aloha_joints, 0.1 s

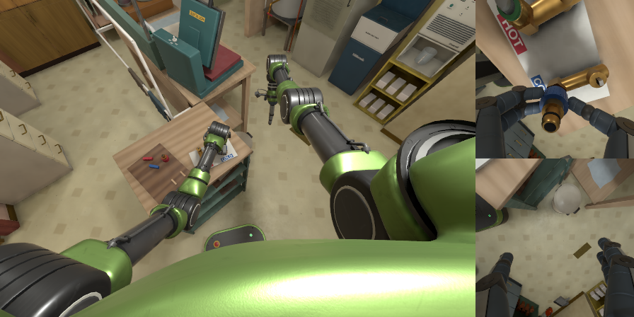R joints 10 57 21 1 -112 2, 689 -328 166, 10 -2 -100, 97 -21 10, 126, tips 0 -75 146, 12 74 147, -12 74 147. L joints -30 22 65 -10 -54 -162, 576 -54 60, -9 3 -100, 96 -27 -10, 30, tips 0 25 129, 12 -22 130, -12 -22 131. Torso joints 795. Base. Camera 96 -17 919, 42 -10 -90, -23 -97 0
[-0.530, 0.387, 1.140, -0.182, -0.949, -2.823, 0.24, 0.000, 0.025, 0.129, 0.012, -0.022, 0.130, -0.012, -0.022, 0.131, 0.177, 0.995, 0.372, 0.022, -1.962, 0.032, 1.00, 0.000, -0.075, 0.146, 0.012, 0.074, 0.147, -0.012, 0.074, 0.147, 0.795, 0.000, 0.000, 0.000]

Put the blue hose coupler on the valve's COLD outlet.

[-0.533, 0.386, 1.139, -0.209, -0.956, -2.773, 0.29, 0.000, 0.027, 0.129, 0.012, -0.025, 0.130, -0.012, -0.025, 0.131, 0.177, 0.995, 0.372, 0.022, -1.963, 0.032, 1.00, 0.000, -0.075, 0.146, 0.012, 0.074, 0.147, -0.012, 0.074, 0.147, 0.795, 0.000, 0.000, 0.000]
